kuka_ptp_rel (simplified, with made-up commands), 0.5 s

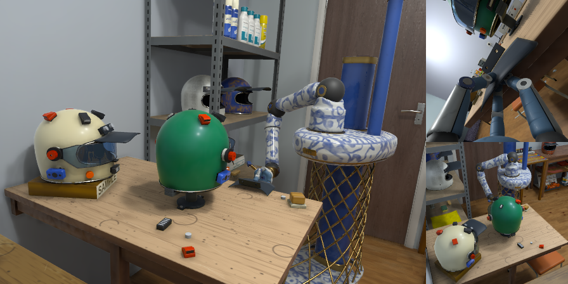R joints 102 103 15 103 57 66 -14, 336 -128 11, 92 40 6, 6 1 -100, 0, tips 0 -9 146, 3 4 145, -3 4 146. Torso joints 589. Base. Camera 1250 654 429, -63 -74 -21, -77 64 5

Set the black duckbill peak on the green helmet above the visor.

PTP_REL {A1 -0.94, A2 -1.79, A3 3.88, A4 -0.55, A5 0.90, A6 3.42, A7 4.16}
GRIP(33.7)
